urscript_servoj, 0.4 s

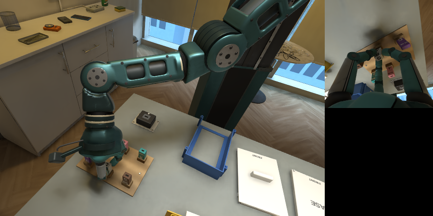R joints 76 33 49 41 -78 92, 263 -450 52, 0 0 -100, -100 -8 0, 17, tips 0 -15 153, 15 9 153, -16 9 153. Torso joints 827. Base. Camera 503 -363 505, -72 11 -68, 3 99 13
servoj([1.3290, 0.5747, 0.8566, 0.7075, -1.3613, 1.6032])
rq_move(225)
set_thumb([0.000, -0.015, 0.153])
set_index([0.015, 0.009, 0.153])
set_middle([-0.016, 0.009, 0.153])
set_torso([0.827])
set_base([0.000, 0.000, 0.0000])

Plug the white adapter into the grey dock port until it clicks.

servoj([1.3273, 0.5551, 0.9464, 0.6949, -1.4146, 1.6461])
rq_move(255)
set_thumb([0.000, -0.001, 0.146])
set_index([0.000, 0.000, 0.144])
set_middle([0.000, 0.000, 0.144])
set_base([0.000, 0.000, -0.0001])
